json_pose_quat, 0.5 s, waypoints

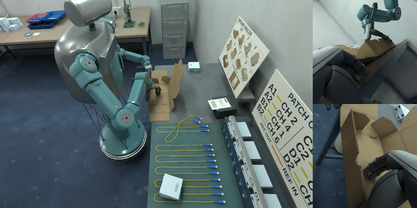R 353 -68 826, -12 -14 -98, 67 72 -18, 83, tips 15 -2 124, 22 97 125, 4 95 125. L 328 209 763, 27 -71 -65, -23 61 -76, 51, tips 15 -14 124, 21 -80 125, 4 -80 126. Base. Camera 456 -878 1621, -7 68 -73, 100 2 -7
{"right": {"position": [0.353, -0.068, 0.826], "rotation": [0.029, -0.361, -0.928, 0.086], "gripper": 0.083, "thumb": [0.015, -0.002, 0.124], "index": [0.022, 0.097, 0.125], "middle": [0.004, 0.095, 0.125]}, "left": {"position": [0.328, 0.209, 0.763], "rotation": [0.076, -0.161, 0.894, -0.411], "gripper": 0.051, "thumb": [0.015, -0.014, 0.124], "index": [0.021, -0.080, 0.125], "middle": [0.004, -0.080, 0.126]}, "base": [0.000, 0.000, 0.000]}

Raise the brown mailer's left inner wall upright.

{"right": {"position": [0.353, -0.070, 0.821], "rotation": [0.035, -0.360, -0.927, 0.096], "gripper": 0.087, "thumb": [0.014, -0.002, 0.124], "index": [0.021, 0.095, 0.125], "middle": [0.004, 0.105, 0.125]}, "left": {"position": [0.342, 0.189, 0.836], "rotation": [0.042, -0.096, 0.914, -0.391], "gripper": 0.052, "middle": [0.004, -0.081, 0.125]}}
